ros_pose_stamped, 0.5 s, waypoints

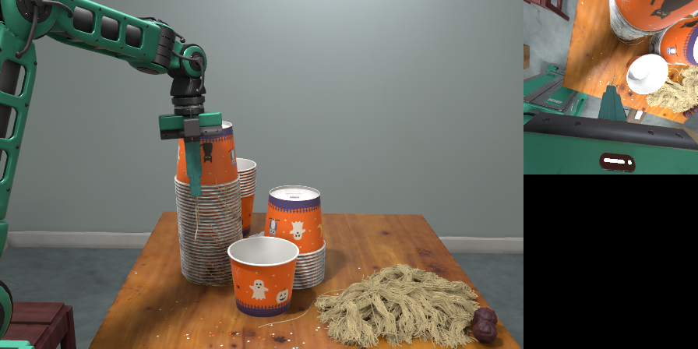R 706 -353 294, -7 -6 -100, 23 -97 5, 0. Camera -474 -516 663, 96 2 -27, 2 -100 1
pose: {position: {x: 0.7056, y: -0.3532, z: 0.2939}, orientation: {x: 0.992, y: 0.113, z: -0.039, w: 0.028}}
gripper: {position: 0.0000}

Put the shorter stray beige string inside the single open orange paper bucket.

pose: {position: {x: 0.7304, y: -0.4728, z: 0.2703}, orientation: {x: 0.996, y: 0.089, z: -0.005, w: 0.004}}
